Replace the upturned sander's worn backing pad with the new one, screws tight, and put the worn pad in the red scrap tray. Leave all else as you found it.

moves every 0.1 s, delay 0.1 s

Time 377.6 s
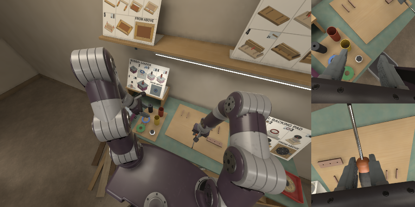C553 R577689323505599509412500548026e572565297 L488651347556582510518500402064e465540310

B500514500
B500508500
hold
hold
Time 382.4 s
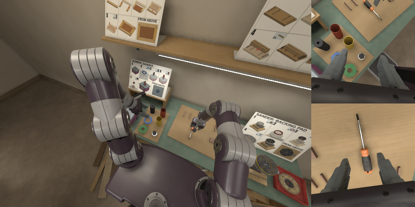C553 R587713348505599510411500546072e577595313 L488651347556582510518500402064e463541311

R494481484499500501500
R497489490
hold
hold
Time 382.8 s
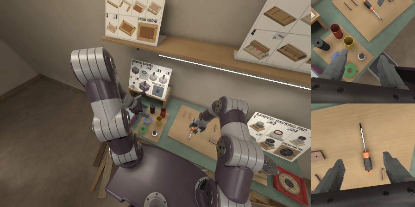C553 R585706343505599510411500546080e575585310 L488651347556582510518500402064e463541311

hold
hold
hold
hold
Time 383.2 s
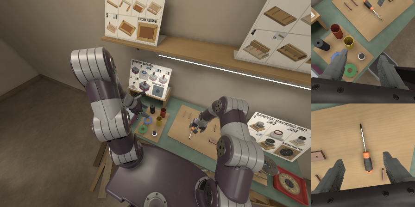C553 R585706343505599509411500546080e575585309 L488651347556582510518500402064e463541311

hold
hold
hold
hold
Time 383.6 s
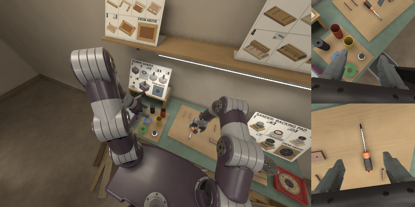C553 R585706343505599509411500546080e575585310 L488651347556582510518500402064e463541311

hold
hold
hold
hold
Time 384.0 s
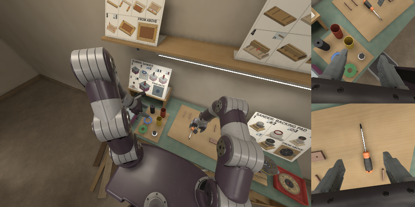C553 R585706343505599509411500546080e575585310 L488651347556582510518500402064e463541311

done
